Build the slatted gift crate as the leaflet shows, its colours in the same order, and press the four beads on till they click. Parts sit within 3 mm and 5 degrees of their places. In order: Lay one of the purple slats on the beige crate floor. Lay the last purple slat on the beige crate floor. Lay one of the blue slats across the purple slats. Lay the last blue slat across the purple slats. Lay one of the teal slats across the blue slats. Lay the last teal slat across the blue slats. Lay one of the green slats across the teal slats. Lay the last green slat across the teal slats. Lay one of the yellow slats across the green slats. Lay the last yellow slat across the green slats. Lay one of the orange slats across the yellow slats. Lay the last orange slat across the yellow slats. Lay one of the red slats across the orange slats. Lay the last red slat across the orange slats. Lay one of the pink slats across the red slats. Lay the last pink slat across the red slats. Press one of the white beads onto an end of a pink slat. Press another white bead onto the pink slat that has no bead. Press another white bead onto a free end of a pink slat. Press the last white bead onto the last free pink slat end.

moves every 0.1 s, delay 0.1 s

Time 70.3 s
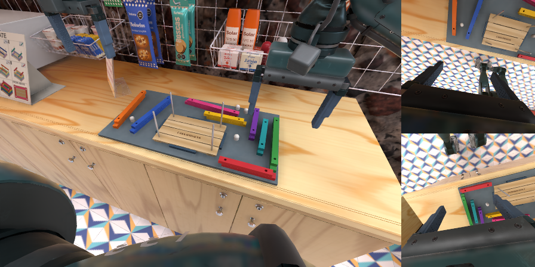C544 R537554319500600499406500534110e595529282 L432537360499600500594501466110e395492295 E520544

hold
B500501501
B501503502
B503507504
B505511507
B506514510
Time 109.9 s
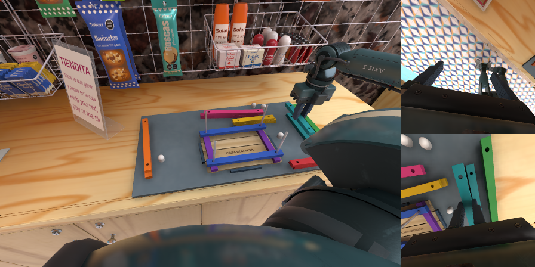C546 R583598369500600501599500514019e612534301 L355536255500600499583501555110e386492187 E466546

R455457470
R453461469499499500500
R454468469
R463483474
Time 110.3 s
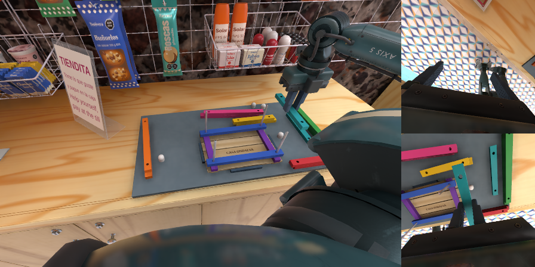C546 R564580357501600501599499515019e613534299 L355536255500600499583501555110e386492188 E466546

R472497482499499501500
R485503490
R495502497
hold
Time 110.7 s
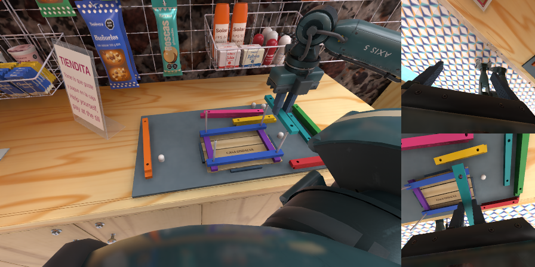C546 R554578350500600500599500516019e612534302 L355536255500600499583501555110e386492187 E466546

hold
R499502501
R498504501
R498506501
R499506500
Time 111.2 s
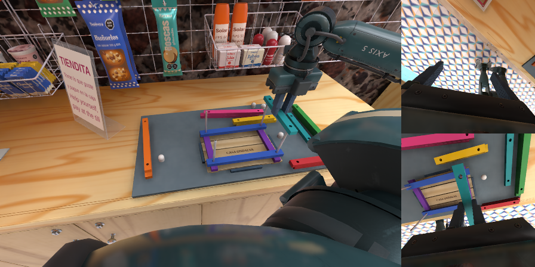C546 R554579350500600500599500516019e612534303 L355536255500600499583501555110e386492188 E466546

R500507500
R500509500
R500516500
R500524500
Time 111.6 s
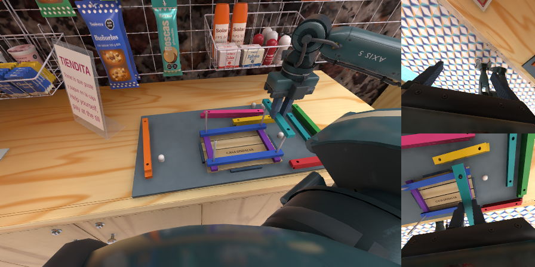C546 R553582350500600500599500516019e612534303 L355536255500600499583501555110e386492188 E466546

R500531501
R500534501
R500530500
R500524500
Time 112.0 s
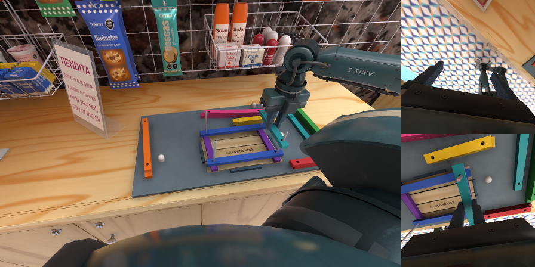C546 R553595350500600500599500516019e612534303 L355536255500600499583501555110e386492188 E466546

R500517501
R500510500
R500505500
hold
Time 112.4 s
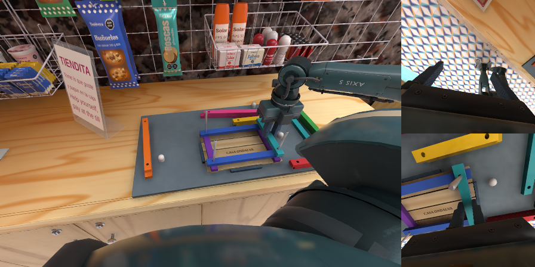C546 R553603350500600500599500516019e611534304 L355536255500600499583501555110e386492188 E466546

hold
R500500500500500500514
R500500500500500500509
hold
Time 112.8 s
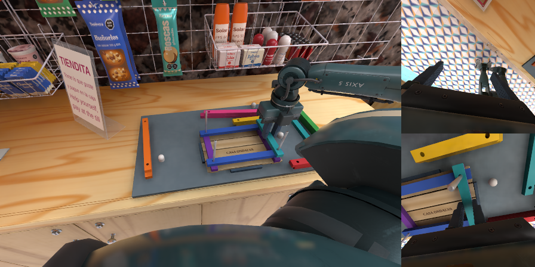C546 R553603350500600500599500516025e611534304 L355536255500600499583501555110e386492188 E466546

hold
R500498500500500500506
R500490500
R503480502e502502497
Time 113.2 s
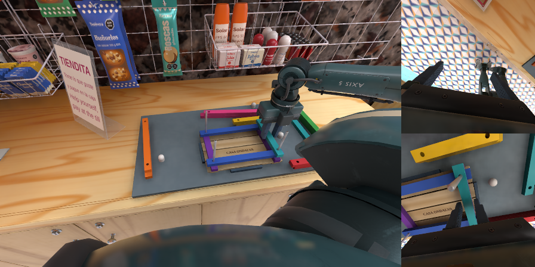C546 R553603350500600500599500516028e611534304 L355536255500600499583501555110e386492188 E466546

R514474509e504503493
R528475517500501500500
R543485527
R553495534500501500500
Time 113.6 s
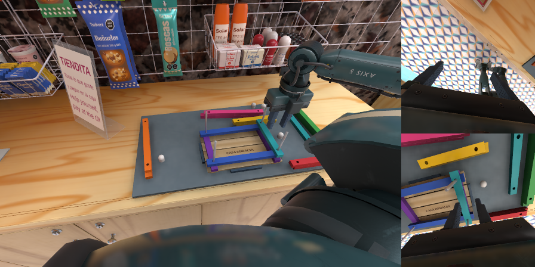C546 R560593354500600500599500516034e613535301 L355536255500600499583501555110e386492187 E466546

R557501536
R555502534500501499500
R542502527500501499500
R527501518
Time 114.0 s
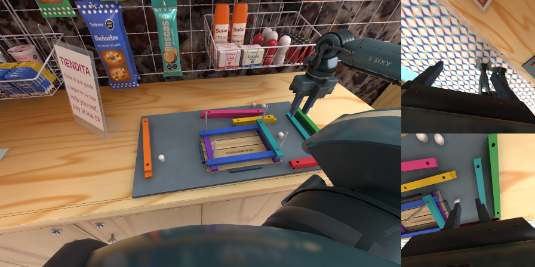C546 R583592369500600500599500514034e613534300 L355536255500600499583501555110e386492187 E466546

R513501509
hold
hold
hold
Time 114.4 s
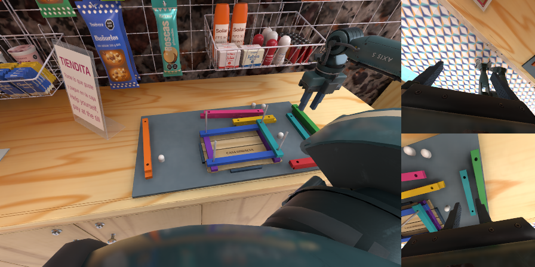C546 R590593374500600500599500514034e612534302 L355536255500600499583501555110e386492187 E466546

R500513497e502503497
R501528493e503504495
R501541493
R500546495
